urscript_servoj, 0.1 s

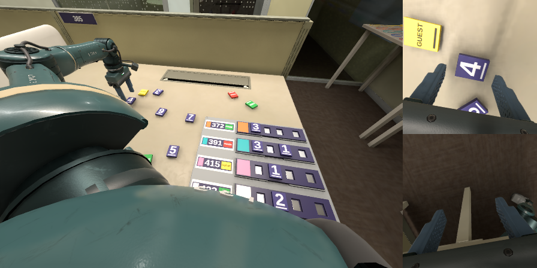R joints 95 45 -96 76 -86 88 -91, 551 -296 111, 1 -1 -100, -85 -53 0, 72. L joints 77 90 -90 53 -82 79 -95, 295 734 47, 1 0 -100, -84 -53 -1, 67. Torso joints 284. Base. Head 42 49. Camera 87 52 458, 48 44 -76, 67 -74 0
servoj([1.6587, 0.7823, -1.6829, 1.3327, -1.5060, 1.5353, -1.5829]) # right
rq_move(89) # right
servoj([1.3428, 1.5709, -1.5634, 0.9310, -1.4274, 1.3858, -1.6599]) # left
rq_move(100) # left
set_torso([0.284])
set_base([0.000, 0.000, 0.0000])
set_head([0.7361, 0.8636])

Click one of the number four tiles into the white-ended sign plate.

servoj([1.3348, 1.5711, -1.5690, 0.9351, -1.4209, 1.3737, -1.6571]) # left
set_base([0.000, 0.000, -0.0004])
set_head([0.7338, 0.8628])
